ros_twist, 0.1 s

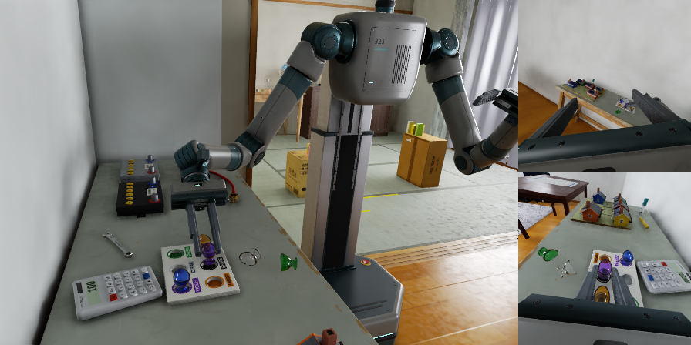R 508 -694 43, 84 0 -55, 0 -100 0, 31. L 568 0 328, 38 -92 -7, -83 -37 43, 128. Camera 1162 -811 443, -90 31 -32, 31 95 4

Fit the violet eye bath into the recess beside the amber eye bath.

right_twist: {linear: {x: -0.003, y: -0.005, z: -0.027}, angular: {x: 0.00, y: 0.00, z: 0.00}}
right_gripper: {position: 0.030}
left_twist: {linear: {x: 0.000, y: 0.000, z: 0.000}, angular: {x: 0.00, y: 0.00, z: 0.00}}
left_gripper: {position: 0.128}
